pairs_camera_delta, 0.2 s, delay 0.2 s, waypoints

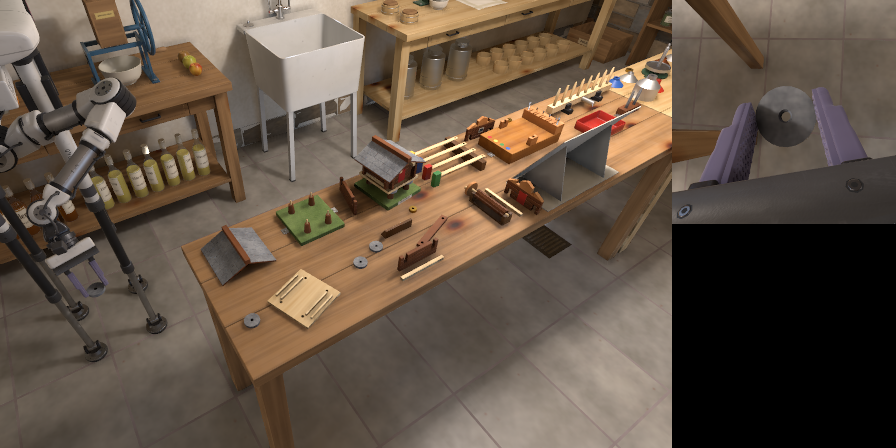R -634 165 1173, 44 86 26, -68 51 -53, 43. Base. Camera 1873, 0 -72 -69

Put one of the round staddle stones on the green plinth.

position x=+1 y=+0 z=+0 grip=-12 | base forward=+0 left=+8 turn_left=+0.0
